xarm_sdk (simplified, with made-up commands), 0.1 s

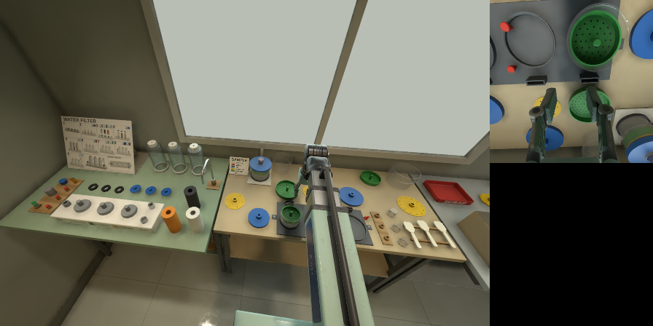R 603 -3 126, 0 0 -100, 1 100 0, 44. Base. Camera 38 180 801, 73 9 -67, 13 -99 0
arm.set_servo_cartesian([603.1, -3.2, 126.4, 179.8, 0.2, 179.5])
arm.set_gripper_position(390)
base.move(0.0, 0.0, 0.0)

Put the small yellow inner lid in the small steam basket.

arm.set_servo_cartesian([660.2, -39.7, 102.8, 180.0, 0.4, 179.5])
base.move(0.0, -0.2, 0.0)
